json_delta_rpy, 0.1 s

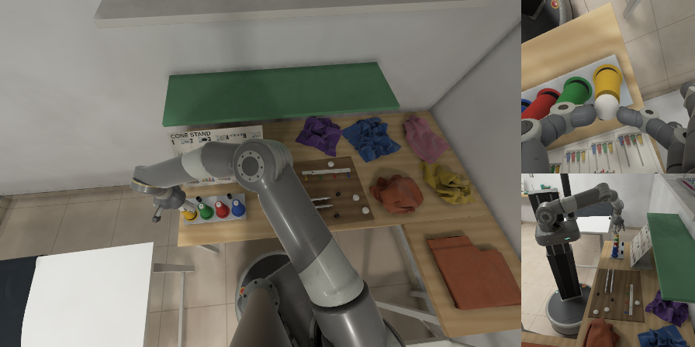R -187 596 145, 0 0 -100, -64 77 0, 23, tips 0 -26 158, 30 100 174, 0 20 160, -30 96 176. Base. Head 59 64. Camera -28 209 977, 23 37 -90, 86 -52 0

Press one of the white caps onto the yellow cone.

{"arm": {"position": {"x": -0.6, "y": -0.8, "z": -5.7}, "grip": 0.05, "index": {"index_x": 0.0, "index_y": -2.8, "index_z": 1.6}}}
